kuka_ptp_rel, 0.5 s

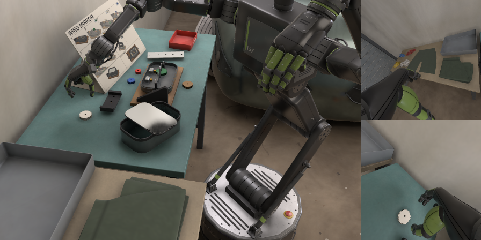R joints 101 43 -122 71 -112 57 -102, 634 -388 929, -3 0 -100, 79 -61 -2, 58, tips 15 11 124, 23 83 125, 6 83 125, -10 40 66, -22 40 59. L joints 125 54 -67 75 83 -110 19, 460 381 1353, 0 0 -100, -100 0 0, 96, tips 15 12 123, 21 -106 124, 4 -106 125, -13 -107 122, -28 -104 102. Torso joints 429. Base. Camera 1039 808 1791, -46 -62 -63, -81 58 1

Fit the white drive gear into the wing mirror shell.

R: PTP_REL {A1 -6.45, A2 -1.93, A3 -0.57, A4 -3.84, A5 -3.31, A6 -5.42, A7 3.04}
